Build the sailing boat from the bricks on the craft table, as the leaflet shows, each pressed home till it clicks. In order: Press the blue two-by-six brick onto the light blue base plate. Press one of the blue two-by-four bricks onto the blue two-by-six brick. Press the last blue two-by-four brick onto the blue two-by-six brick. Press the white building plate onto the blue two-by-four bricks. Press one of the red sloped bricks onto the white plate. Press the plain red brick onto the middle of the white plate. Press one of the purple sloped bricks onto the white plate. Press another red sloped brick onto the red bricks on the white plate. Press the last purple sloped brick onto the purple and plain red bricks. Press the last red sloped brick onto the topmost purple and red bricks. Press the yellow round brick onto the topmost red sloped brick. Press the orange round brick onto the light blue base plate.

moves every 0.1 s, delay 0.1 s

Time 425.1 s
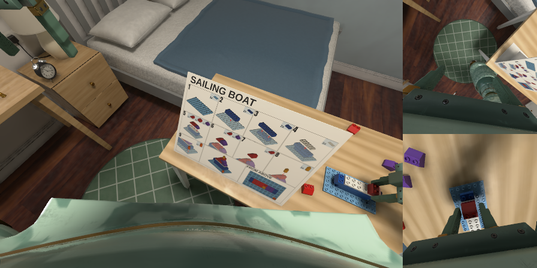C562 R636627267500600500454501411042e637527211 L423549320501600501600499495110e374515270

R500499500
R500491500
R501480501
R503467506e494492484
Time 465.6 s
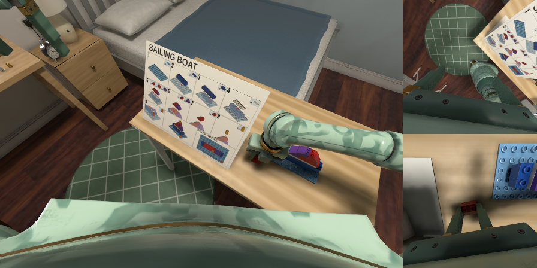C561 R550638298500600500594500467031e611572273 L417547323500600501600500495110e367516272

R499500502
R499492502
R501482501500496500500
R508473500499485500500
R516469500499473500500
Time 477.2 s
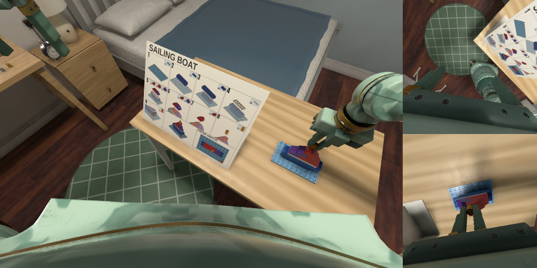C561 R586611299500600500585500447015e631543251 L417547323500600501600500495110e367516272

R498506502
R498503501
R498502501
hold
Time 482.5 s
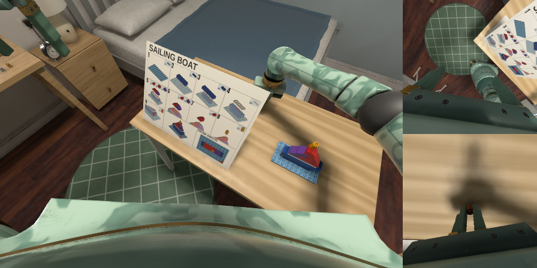C561 R562635358500600500595500470015e589564297 L417548323500600501600500495110e367516272

R519493439
R520497437
R518500439
R516503444
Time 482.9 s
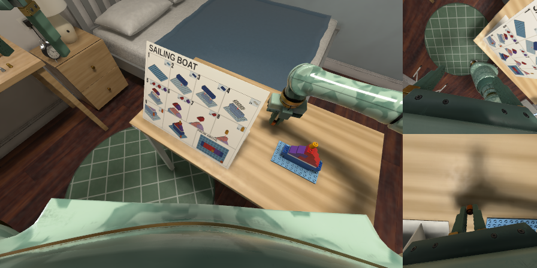C561 R571631330500600501595500470015e611560281 L417548323500600501600500495110e367516272

R511507460
R506510478
R502511491
R500510498
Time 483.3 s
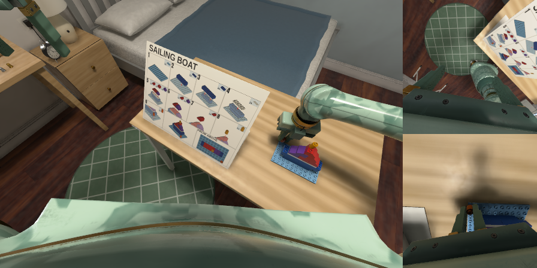C561 R576633316500600500595500470015e621558269 L417548323500600501600500495110e367516272

R499507500
hold
hold
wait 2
R499505501
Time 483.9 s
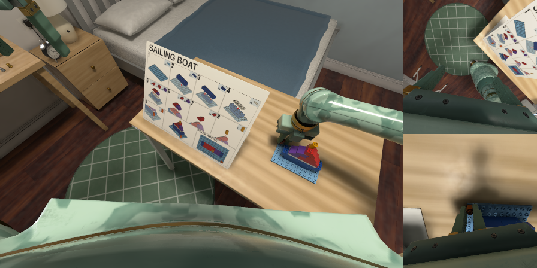C561 R576636314500600500596500470015e621559268 L417548323500600501600500495110e367516272

R499508502
R499509502
R499509501
R499507501
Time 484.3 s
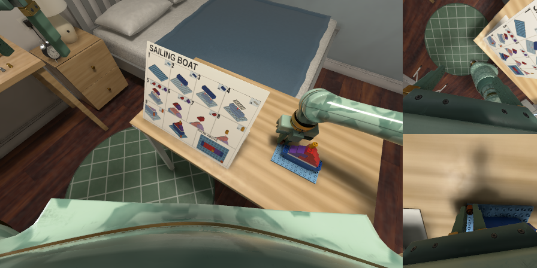C561 R577637315500600500595500470015e621560269 L417548323500600501600500495110e367516272

R499504501
R499503501
hold
hold
R498503501499500500512
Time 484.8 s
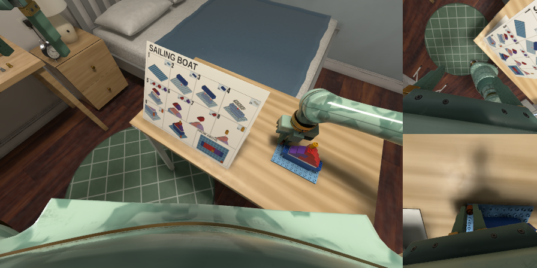C561 R576637315500600500595500470015e621559268 L417548323500600501600500495110e367516272

hold
hold
R499501502
R499499502
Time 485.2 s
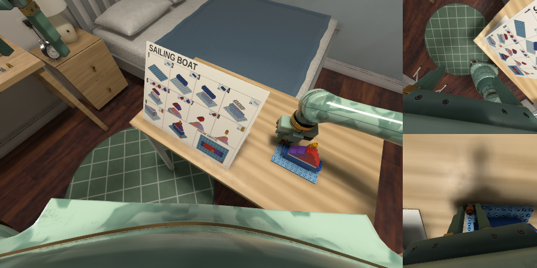C561 R576637314500600499595500470027e620560268 L417548323500600501600500495110e367516272

R500493502
R502484503
R509470507500500500500
R517459511500500500533
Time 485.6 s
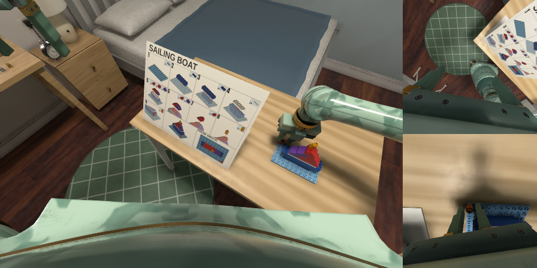C561 R577633315500600499596500470027e621558268 L417548323500600501600500495110e367516272

R523455514
R527455517
R530455518
R530456518
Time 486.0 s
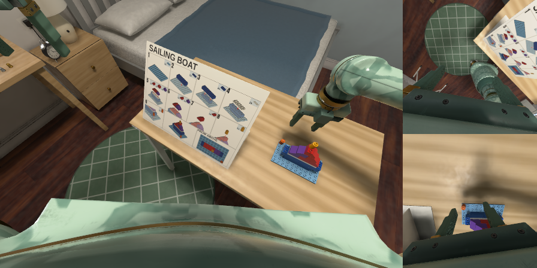C561 R587613320500600500596500471060e625549265 L417548323500600501600500495110e367516272

R527462516
R523469514
R516479511
R509488507
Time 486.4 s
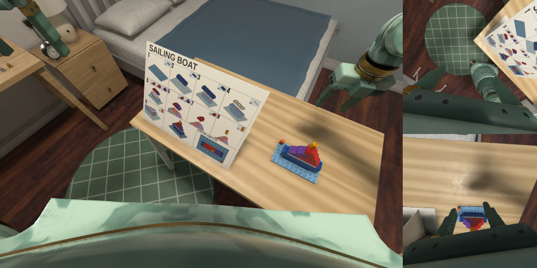C561 R599598326499600500596501470060e627542264 L417548323500600501600500495110e367516272

R504494504
R501498503
R500500503
hold
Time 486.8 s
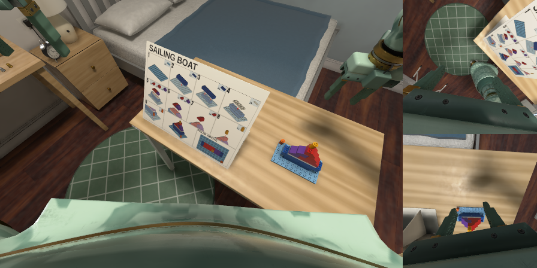C561 R603592328500600500596500470060e626541265 L417548323500600501600500495110e367516272

hold
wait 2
R498501501
R498500500
hold
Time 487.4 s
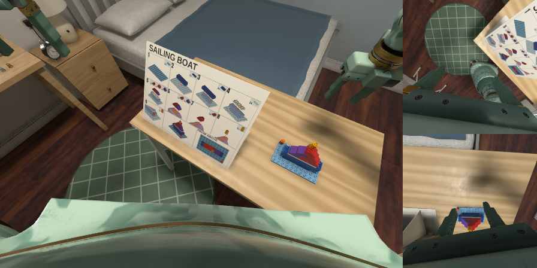C561 R603592328500600500596500470060e626541265 L417548323500600501600500495110e367516272

hold
R498501502
hold
hold
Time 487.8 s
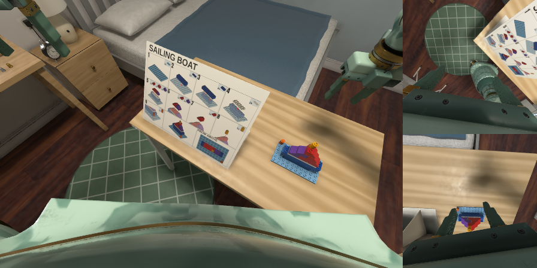C561 R603592328500600500596500470060e626541265 L417548323500600501600500495110e367516272

hold
hold
hold
hold
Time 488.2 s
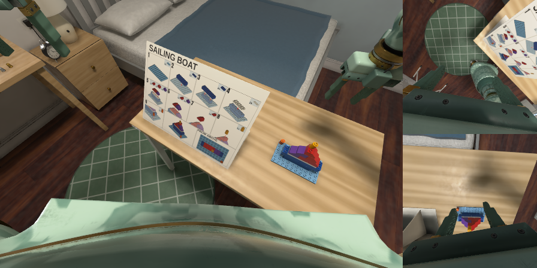C561 R603592328500600500596500470060e626541265 L417548323500600501600500495110e367516272

done
